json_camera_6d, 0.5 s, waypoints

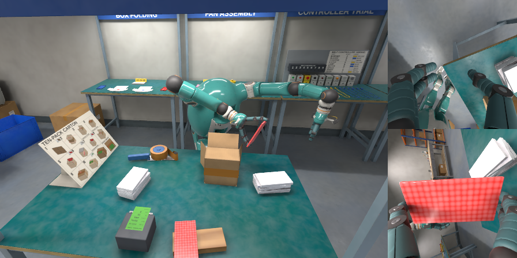R 333 21 1057, 74 58 -35, -31 75 58, 126, tips 0 -88 138, 12 88 138, -12 88 138. L 659 37 1129, -7 85 52, -56 40 -73, 59, tips 0 39 146, 12 -38 147, -12 -38 147. Base. Camera 765, -1 -89 -46
{"right": {"position": [0.333, 0.021, 1.057], "rotation": [-0.602, 0.318, -0.733, -0.311, 0.752, 0.581], "gripper": 0.126, "thumb": [0.000, -0.088, 0.138], "index": [0.012, 0.088, 0.138], "middle": [-0.012, 0.088, 0.138]}, "left": {"position": [0.659, 0.037, 1.129], "rotation": [0.824, 0.342, -0.451, -0.562, 0.395, -0.727], "gripper": 0.059, "thumb": [0.000, 0.039, 0.146], "index": [0.012, -0.038, 0.147], "middle": [-0.012, -0.038, 0.147]}, "base": [0.000, 0.000, 0.000]}

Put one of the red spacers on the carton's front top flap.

{"right": {"position": [0.346, 0.012, 1.107], "rotation": [-0.113, 0.046, -0.993, -0.525, 0.845, 0.099], "gripper": 0.126, "thumb": [0.000, -0.078, 0.143], "index": [0.012, 0.080, 0.142], "middle": [-0.012, 0.079, 0.143]}, "left": {"position": [0.659, 0.036, 1.128], "rotation": [0.824, 0.341, -0.451, -0.562, 0.395, -0.727], "gripper": 0.059, "thumb": [0.000, 0.038, 0.146], "index": [0.012, -0.038, 0.146], "middle": [-0.012, -0.037, 0.147]}, "base": [0.000, 0.000, 0.000]}
